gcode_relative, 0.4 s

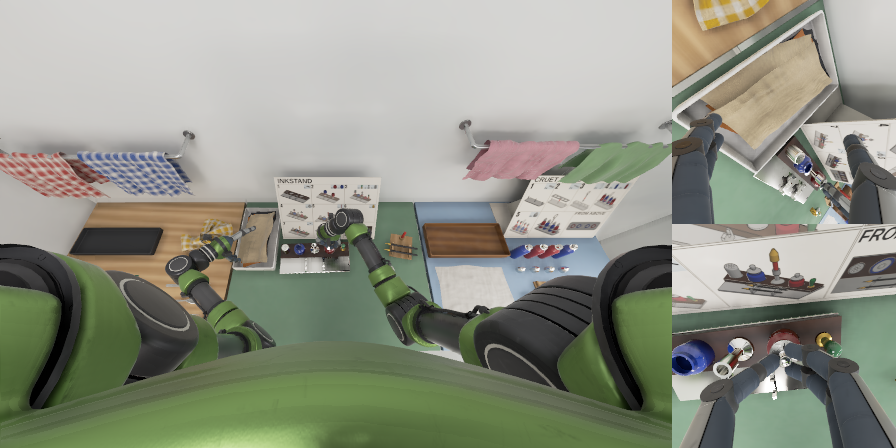R 453 29 79, 0 0 -100, 0 -100 0, 4, tips 0 -13 145, 12 9 147, -12 7 146. L 435 369 127, 47 -32 -83, 64 -53 56, 126, tips 0 75 145, 12 -74 147, -12 -74 147. Base. Head 0 63. Camera 96 1 959, 46 0 -89, 0 -100 0

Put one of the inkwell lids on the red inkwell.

T1 G91 G1 X-0.3 Y-0.3 Z-2.5 A0.0 B0.0 C0.0 S0.0
